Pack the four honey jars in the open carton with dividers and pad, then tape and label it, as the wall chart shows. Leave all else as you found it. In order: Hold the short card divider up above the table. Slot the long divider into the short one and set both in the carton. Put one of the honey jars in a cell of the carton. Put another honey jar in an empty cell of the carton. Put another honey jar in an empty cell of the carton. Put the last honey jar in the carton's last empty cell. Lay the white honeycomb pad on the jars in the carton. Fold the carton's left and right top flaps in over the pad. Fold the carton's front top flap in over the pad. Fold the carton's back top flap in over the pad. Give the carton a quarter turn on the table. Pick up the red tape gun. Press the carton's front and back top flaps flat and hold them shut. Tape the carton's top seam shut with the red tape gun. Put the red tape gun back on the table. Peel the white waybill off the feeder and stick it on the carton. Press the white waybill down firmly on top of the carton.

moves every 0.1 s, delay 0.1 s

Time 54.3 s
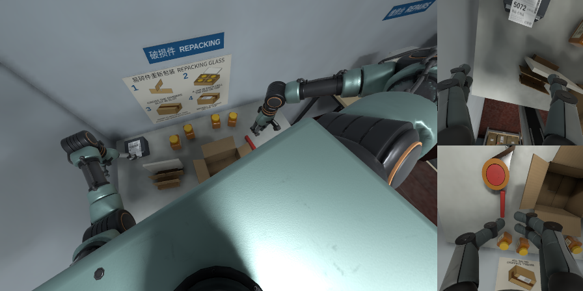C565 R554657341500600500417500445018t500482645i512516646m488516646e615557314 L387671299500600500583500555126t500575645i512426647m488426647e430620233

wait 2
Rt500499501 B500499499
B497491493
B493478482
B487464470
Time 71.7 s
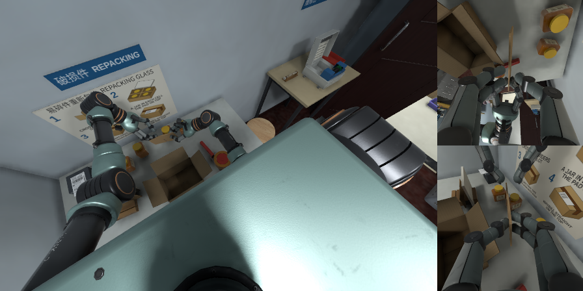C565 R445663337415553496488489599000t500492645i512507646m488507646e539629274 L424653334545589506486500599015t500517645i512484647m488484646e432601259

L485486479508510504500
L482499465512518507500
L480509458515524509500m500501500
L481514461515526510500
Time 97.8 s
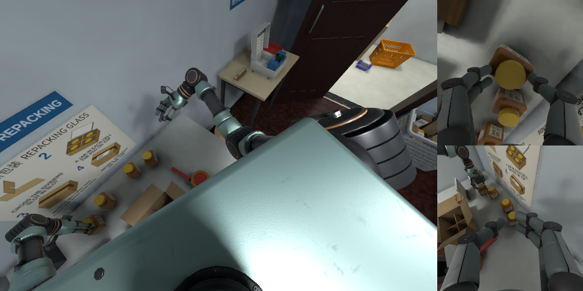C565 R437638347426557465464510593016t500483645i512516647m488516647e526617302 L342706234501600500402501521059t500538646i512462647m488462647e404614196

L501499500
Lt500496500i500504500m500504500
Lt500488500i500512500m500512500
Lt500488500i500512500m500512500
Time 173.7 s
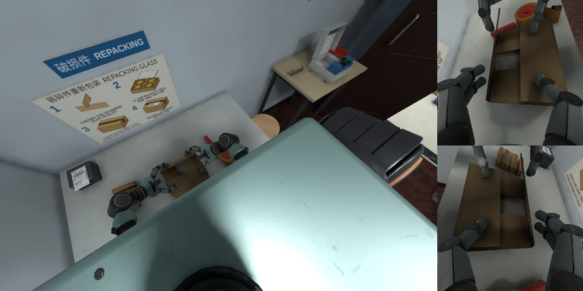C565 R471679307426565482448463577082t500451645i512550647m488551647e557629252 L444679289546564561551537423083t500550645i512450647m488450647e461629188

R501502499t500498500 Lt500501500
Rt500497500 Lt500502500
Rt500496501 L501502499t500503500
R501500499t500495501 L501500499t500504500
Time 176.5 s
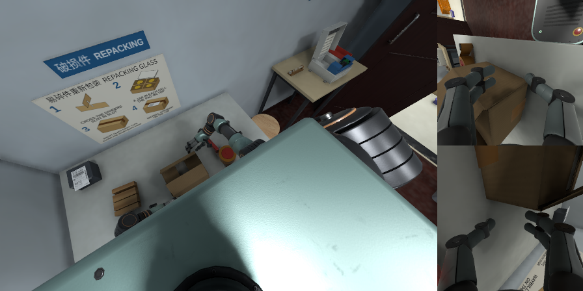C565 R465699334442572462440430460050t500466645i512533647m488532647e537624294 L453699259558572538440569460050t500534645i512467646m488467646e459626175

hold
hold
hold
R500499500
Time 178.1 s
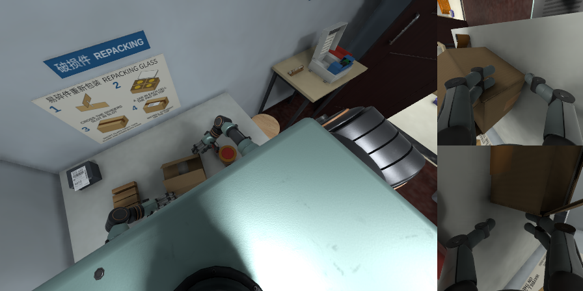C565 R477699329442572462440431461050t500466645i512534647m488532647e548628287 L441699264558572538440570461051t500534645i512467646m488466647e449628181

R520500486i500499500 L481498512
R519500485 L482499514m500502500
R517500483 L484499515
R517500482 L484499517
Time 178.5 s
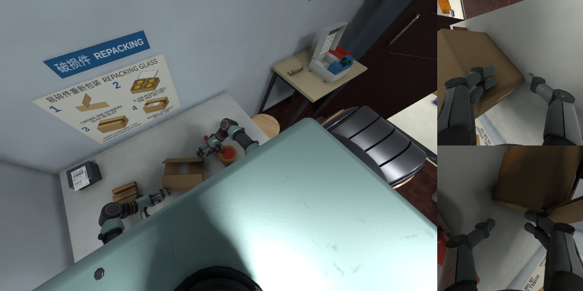C565 R484699324442572462440431461049t500466645i512532646m488532647e556629281 L434699269558572538440570461049t500534645i512467646m488469646e443629186

R516501481 L485498518
R513500480i500502500 L487498519m500498500
R512500478i500503501 L489499520
R510500478i500504501 L491499520m500495501
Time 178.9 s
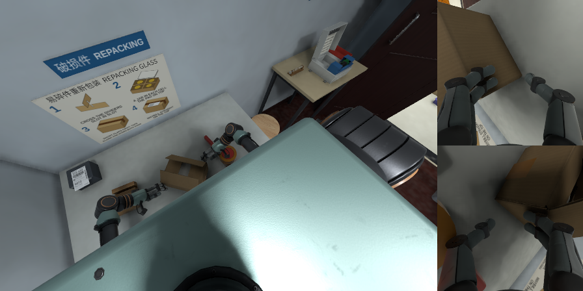C565 R489699317442572462440431460048t500466645i512529646m488532647e562629275 L428699276558572538440570461048t500534645i512467646m488471646e438629194

R510501477i500506501 L492499521m500494501
R507500477 L494498522m500493501
R505500476i500507501 L496498523m500492501
R503500476i500508501 L498499523
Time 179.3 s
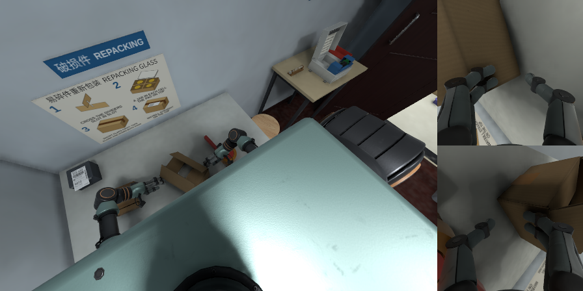C565 R493699309442572462440431460048t500466645i512529646m488532647e566629267 L425699284558572538440570461048t500534645i512467646m488471646e436629202

R502500476 L499499523m500491502
R500500476i500509501 L501499523m500491502
R499500477i500509501 L502498522m500490502
R503500483i500510501 L499498515
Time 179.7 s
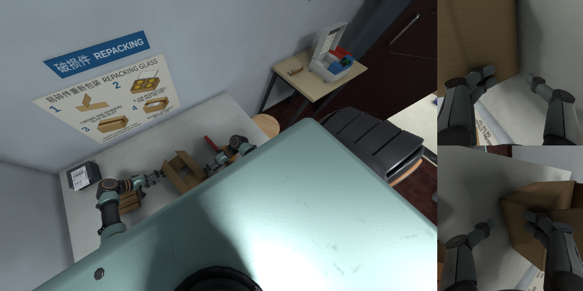C565 R493699301442572462440431460048t500466645i512530646m488532647e568629262 L424699292558572538440570461049t500534645i512467646m488469646e435628209

R508499490 L493499508
R510499497i500509501 L491499501m500492500
R508500501i500507501 L492499497m500494500
R505500502i500501500 Lm500501499
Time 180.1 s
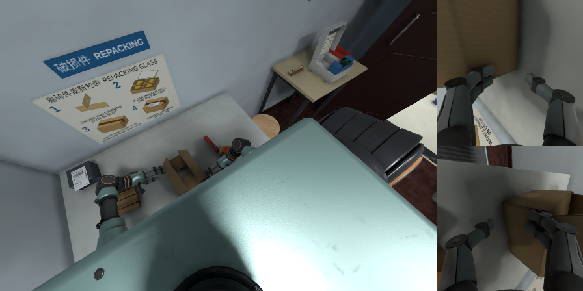C565 R497699298442572462440430460053t500466645i512540647m488532647e571628259 L421699294558572539440570461053t500534645i512467646m488461647e432627213

Ri500495500 Lm500505499
Ri500493499 Lm500506499
hold
R501498500 L500499499499499500500
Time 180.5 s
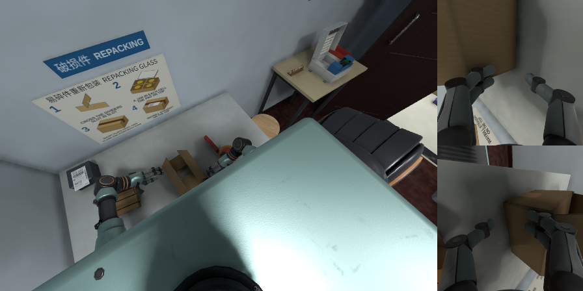C565 R497699299442572462440430460050t500466645i512534647m488532647e571628259 L420699294558572539440570461051t500534645i512467646m488466646e432627213

R505489499i500499500 L498496501495496499500
R512481499 L495492503490491498500t500497500i500503500m500504500
R531480500500499500500 L492487505484485496500t500495500i500504500
R546484497499498500500 L491485506480480495500t500497500i500503500m500503500
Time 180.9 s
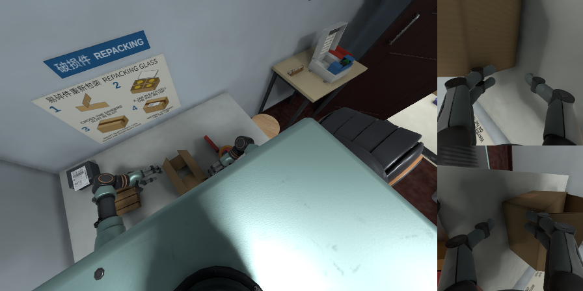C565 R503693299442572462440431460050t500466645i512533646m488532647e579625259 L418697295556575536448565445046t500532645i512469646m488468646e432626215

R541489481499498501500 L491484507478477495500t500496500i500503500m500503500
R521494463499498502500 L492486507479476496500t500491498i500508499m500508499
R499497452 L491487505479475497500t500498500i500502500m500502500
R482498455500499500500 L491488503480475497500t500502500i500499500
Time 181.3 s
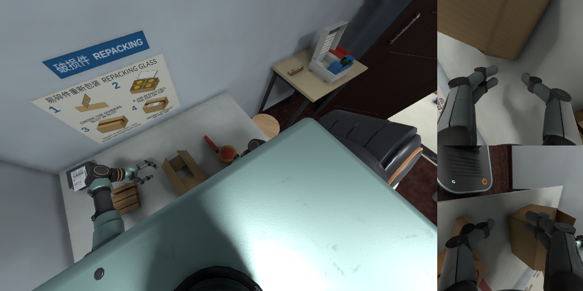C565 R513691289442571459442429459050t500466645i512533646m488532647e590619255 L414692298551581530472548417035t500526644i512474646m488473646e430626217

R479498465500499500500 L490488505481474497500t500505501
R485498478 L491488506482473498500m500498500
R494499490 L494489505483473499500
L495489505483472499500
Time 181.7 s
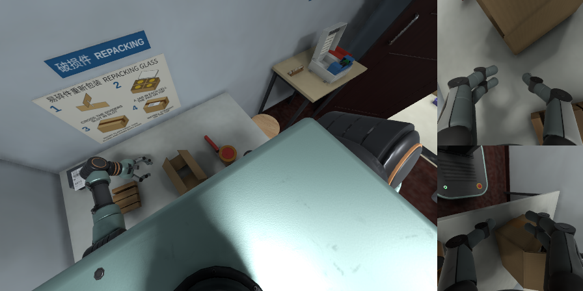C565 R507690277443571459442429459050t500466645i512533646m488532647e585619242 L411687300543587525508524403041t500530645i512471646m488472646e432625221

R502500499 L495489505484471500500
L494489505485471500500
L494490504486471500500
L494490503487471500500
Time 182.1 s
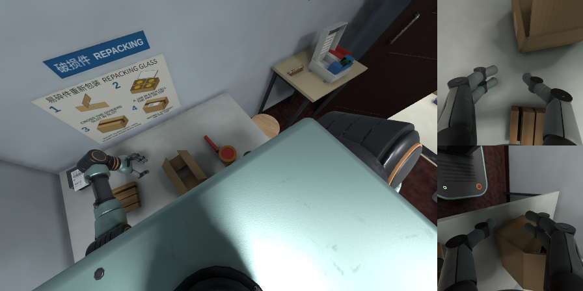C565 R507690276443571459443429459050t500466645i512533646m488532647e584619240 L407683302533592520552500415042t500530645i512471646m488471646e433624225

L494490504488470501500
L494490504489470502500
L494489504489469502500
L495490504490469502500
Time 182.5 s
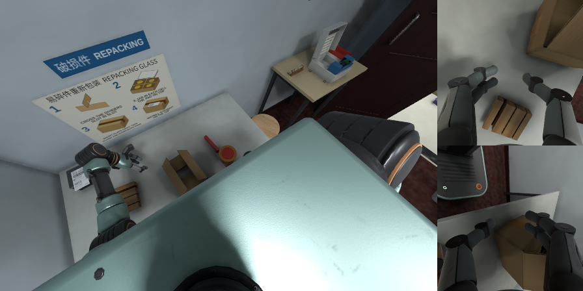C565 R507690276443571459443429459050t500466645i512533646m488532647e584619240 L404679304523596517583489446042t500530645i512471646m488471646e435624228

L494490504492469502500
L494490504493469502500
R500499499 L494490504493468503500
L494490504494468503500
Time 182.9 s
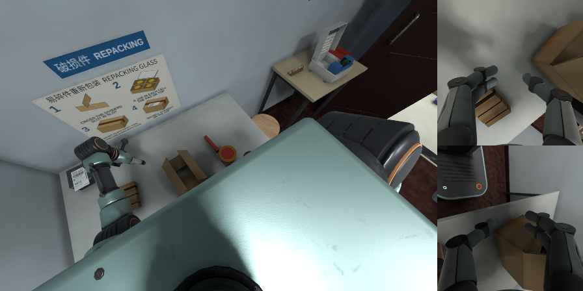C565 R507690276443571459443429459050t500466645i512533646m488532647e584619240 L402675306514598515598488483042t500530645i512471646m488471646e436623230

L494489504495468503500
L494489504496468503500
L494490504497469503500
L493489504497469504500
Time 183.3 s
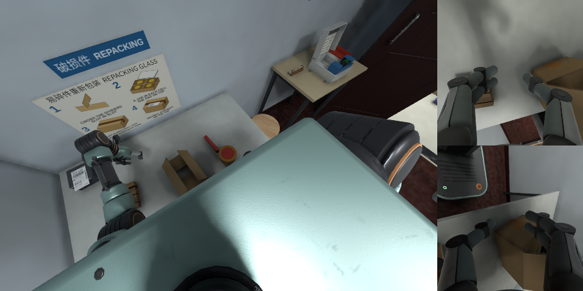C565 R507690276443571459443429459050t500466645i512533646m488532647e584619240 L398671308503599511593493535042t500530645i512471646m488471646e439622234

L493488505498468504500
L493488505499468504500
L492488505500469504500
L492488505501471504500
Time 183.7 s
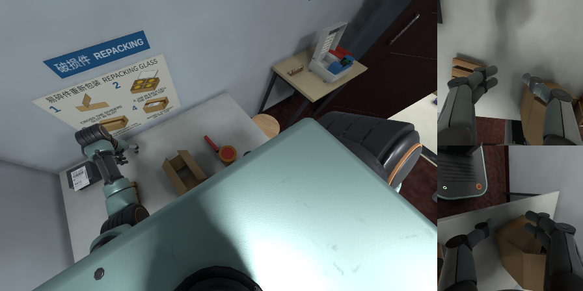C565 R507690276443571459443429459050t500466645i512533646m488532647e584619240 L395667310494599509572499569042t500530645i512471646m488471646e440621237

L494490503501478503500
L496493502501485502500
L498496501500492501500
hold
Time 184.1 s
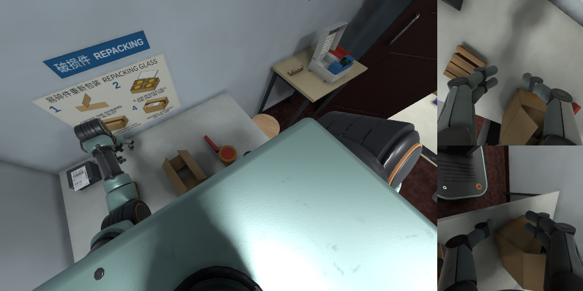C565 R507690276443571459443429459050t500466645i512533646m488532647e584619240 L393663312488599507549500587042t500530645i512471646m488471646e440619241

hold
hold
B499498498
B494490492
B488479483
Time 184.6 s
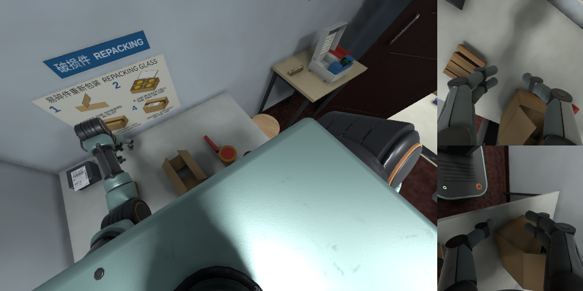C565 R507690276443571459442429459050t500466645i512533646m488532647e584619240 L393663312488599507549500587042t500530645i512471646m488471646e441619241

L504498499 B481468473
B475459465
B469451458
B467447455
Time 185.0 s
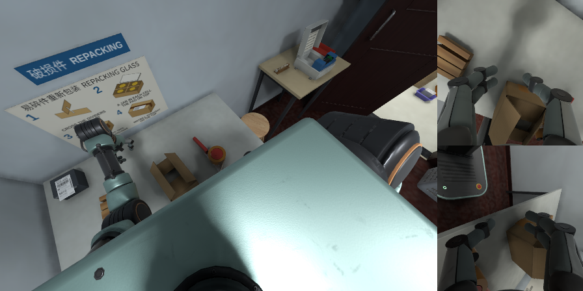C565 R508690276443571459442430459050t500466645i512533646m488532647e587619240 L394664312488599507549500587042t500530645i512471646m488471646e443619241

B465444452
B465444452
B466447453
B468449455
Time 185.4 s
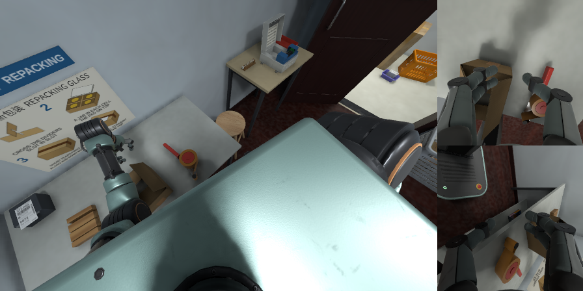C565 R507690276442570459443429459050t500466645i512533646m488532647e583619240 L392663311487599506549501587042t500530645i512471646m488471646e440619240

B473456462
B478464468
B483472476
B490483485
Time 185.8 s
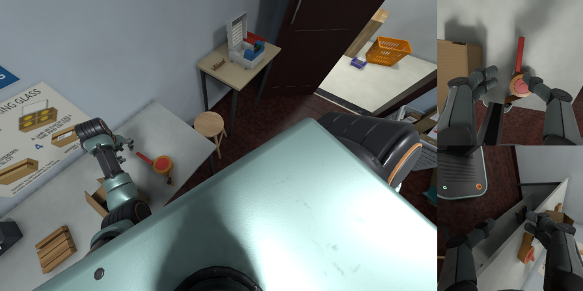C565 R506690276442570459443429459050t500466645i512533646m488532647e582619240 L392663312487599506549501587042t500530645i512471646m488471646e438619240

hold
hold
hold
hold
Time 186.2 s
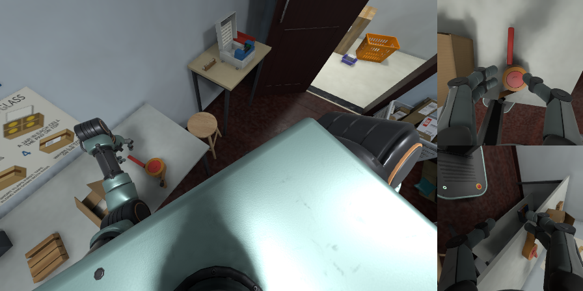C565 R506690276442571459443429459050t500466645i512533646m488532647e582619240 L392663312487599507549500587042t500530645i512471646m488471646e439619241

hold
hold
hold
hold
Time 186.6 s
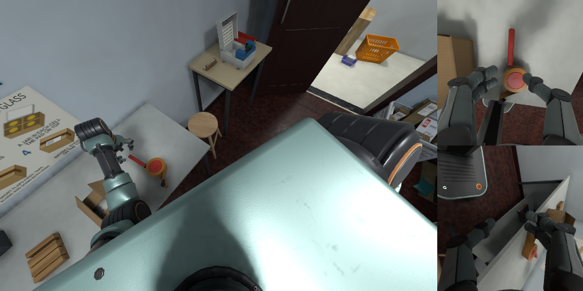C565 R507690276443571459443429459050t500466645i512533646m488532647e584619240 L393663312488599507549500587042t500530645i512471646m488471646e440619241

hold
hold
hold
R501503499e500503500 L501502499e500503500
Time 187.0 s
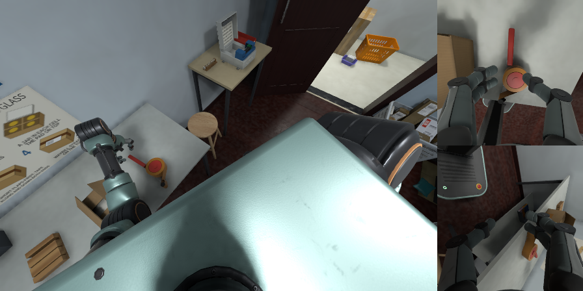C565 R507690276443571459442429459050t500466645i512533646m488532647e584619240 L393664312488599507549500587042t500530645i512471646m488471646e441619241

R501510499e500511500 L501509499e500511500
R500517499e500519500 L501518499e500519500
R500521499e500523500 L500521499e500522500
R500518499e500520500 L500518499e500520500
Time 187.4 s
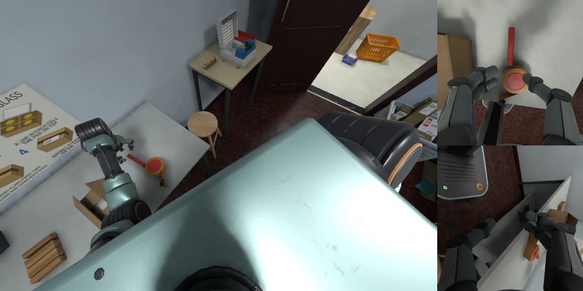C565 R507690276443571459443429459050t500466645i512533646m488532647e583619240 L393664312488599507549500587042t500530645i512471646m488471646e440619241

R500513499e500514500 L500512499e500514500
hold
hold
hold
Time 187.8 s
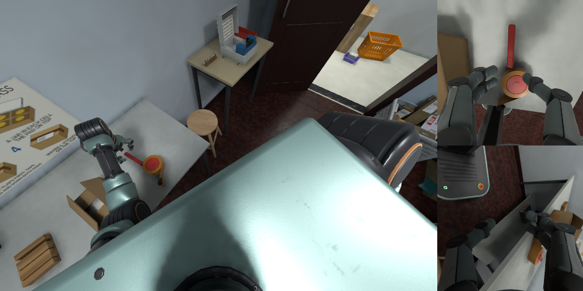C565 R507690276443571459443429459050t500466645i512533646m488532647e584619240 L393663312488599507549500587042t500530645i512471646m488471646e441619241

hold
hold
L500507499
L500517499
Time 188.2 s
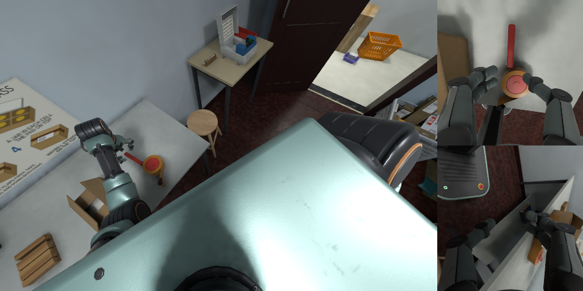C565 R507690276443571459443429459050t500466645i512533646m488532647e584619240 L393665312488599507549500587042t500530645i512471646m488471646e441619241

L500529499
L499538500
L499546500
L499546499t500499500
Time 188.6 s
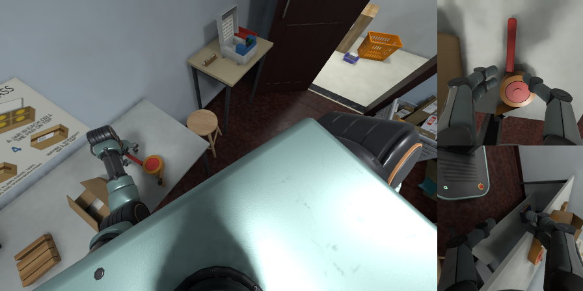C565 R507690276443571459443429459050t500466645i512533646m488532647e584619240 L392680312488599506549500587042t500530645i512471646m488471646e439619240

L499543499t500500501
L499535500t500498500i500502500m500502500
L500528500t500496499i500503500m500503500
L500520499t500497499
